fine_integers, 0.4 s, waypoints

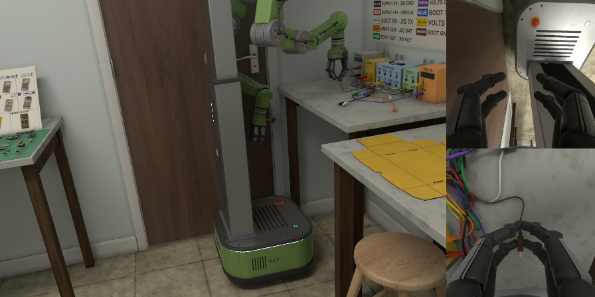R 437 21 910, 0 0 -100, -100 4 0, 0, tips 19 -3 146, 18 6 147, -18 10 146, -18 -11 146. L 55 192 600, -25 0 -97, 0 -100 0, 50, tips 18 33 146, 18 -33 146, -18 -33 146, -18 33 146. Base. Camera -407 -1714 1305, 14 93 -35, 98 -19 -10
43680,2135,90958,-21788,22567,36,0,1893,-346,14637,1842,551,14662,-1842,997,14603,-1842,-1114,14580,5543,19212,59987,31168,19,-3921,4997,1842,3310,14636,1842,-3287,14640,-1842,-3287,14640,-1842,3286,14639,0,0,0

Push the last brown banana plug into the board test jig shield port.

48454,-7415,91206,-12119,29009,45,0,1875,2557,12706,1842,-3566,11523,-1842,-3028,11844,-1842,2883,11877,5572,19209,59981,31174,16,-3932,5036,1842,3289,14632,1842,-3258,14696,-1842,-3257,14696,-1842,3258,14695,22,-3,3
